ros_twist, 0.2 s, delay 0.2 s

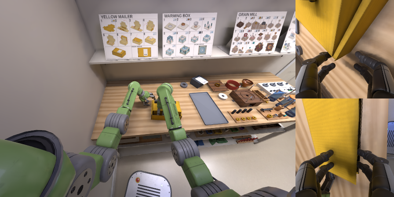R 576 -5 108, 21 2 -98, -97 -9 -21, 55, tips 18 -35 146, 18 36 147, -18 37 147, -18 -38 146. L 690 91 48, 28 -45 -85, -53 67 -53, 49, tips 18 33 147, 18 -32 146, -18 -33 147, -18 33 147. Base. Head 10 48. Camera 112 15 738, 66 12 -75, 18 -98 0

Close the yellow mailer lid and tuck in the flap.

right_twist: {linear: {x: -0.021, y: -0.001, z: -0.041}, angular: {x: -0.04, y: 0.43, z: -0.01}}
right_gripper: {position: 0.054}
right_thumb: {thumb_x: 0.000, thumb_y: 0.001, thumb_z: 0.001}
right_index: {index_x: 0.000, index_y: -0.008, index_z: -0.001}
right_middle: {middle_x: 0.000, middle_y: -0.006, middle_z: -0.004}
right_ring: {ring_x: 0.000, ring_y: 0.000, ring_z: 0.001}
left_twist: {linear: {x: -0.002, y: 0.000, z: 0.001}, angular: {x: 0.00, y: 0.00, z: 0.00}}
left_gripper: {position: 0.049}
left_thumb: {thumb_x: 0.000, thumb_y: 0.000, thumb_z: 0.000}
left_index: {index_x: 0.000, index_y: -0.006, index_z: 0.001}
left_middle: {middle_x: 0.000, middle_y: 0.000, middle_z: 0.000}
left_ring: {ring_x: 0.000, ring_y: 0.000, ring_z: 0.000}
cmd_vel: {linear: {x: 0.000, y: 0.000}, angular: {z: 0.00}}
head: {pan: 0.00, tilt: 0.00}
